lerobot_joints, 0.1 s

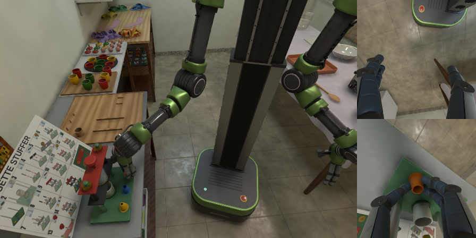R joints 27 9 73 -37 -82 -78, 451 -476 47, 12 0 -99, 52 85 6, 17, tips 0 -18 145, 12 17 146, -12 15 147. L joints 47 -18 90 -28 -100 -45, 170 390 -12, 0 0 -100, -100 0 0, 126, tips 0 75 145, 12 -74 147, -12 -74 147. Torso joints 781. Base. Camera 817 -128 809, -68 -20 -70, -26 97 -2
{"right_j1.pos": 27.2, "right_j2.pos": 8.7, "right_j3.pos": 73.3, "right_j4.pos": -37.2, "right_j5.pos": -81.5, "right_j6.pos": -78.0, "right_grip.pos": 13, "right_thumb_x.pos": 0.0, "right_thumb_y.pos": -17.9, "right_thumb_z.pos": 144.8, "right_index_x.pos": 11.5, "right_index_y.pos": 17.2, "right_index_z.pos": 146.2, "right_middle_x.pos": -11.5, "right_middle_y.pos": 15.1, "right_middle_z.pos": 146.9, "left_j1.pos": 46.8, "left_j2.pos": -17.9, "left_j3.pos": 89.7, "left_j4.pos": -28.2, "left_j5.pos": -100.3, "left_j6.pos": -44.6, "left_grip.pos": 100, "left_thumb_x.pos": 0.0, "left_thumb_y.pos": 75.2, "left_thumb_z.pos": 145.4, "left_index_x.pos": 11.5, "left_index_y.pos": -74.1, "left_index_z.pos": 146.5, "left_middle_x.pos": -11.5, "left_middle_y.pos": -74.1, "left_middle_z.pos": 146.5, "t1.pos": 781.1, "forward.pos": 0.0, "left.pos": 0.0, "turn_left.pos": 0.0}

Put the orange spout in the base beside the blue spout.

{"right_j1.pos": 27.2, "right_j2.pos": 8.7, "right_j3.pos": 73.0, "right_j4.pos": -37.2, "right_j5.pos": -81.3, "right_j6.pos": -77.8, "right_grip.pos": 18, "right_thumb_x.pos": 0.0, "right_thumb_y.pos": -21.5, "right_thumb_z.pos": 144.8, "right_index_x.pos": 11.5, "right_index_y.pos": 20.8, "right_index_z.pos": 146.2, "right_middle_x.pos": -11.5, "right_middle_y.pos": 18.6, "right_middle_z.pos": 146.8, "left_j1.pos": 46.7, "left_j2.pos": -18.0, "left_j3.pos": 89.7, "left_j4.pos": -28.2, "left_j5.pos": -100.4, "left_j6.pos": -44.6, "left_grip.pos": 100, "left_thumb_x.pos": 0.0, "left_thumb_y.pos": 75.2, "left_thumb_z.pos": 145.4, "left_index_x.pos": 11.5, "left_index_y.pos": -74.1, "left_index_z.pos": 146.5, "left_middle_x.pos": -11.5, "left_middle_y.pos": -74.1, "left_middle_z.pos": 146.5, "t1.pos": 780.9, "forward.pos": 0.0, "left.pos": -0.1, "turn_left.pos": 0.0}
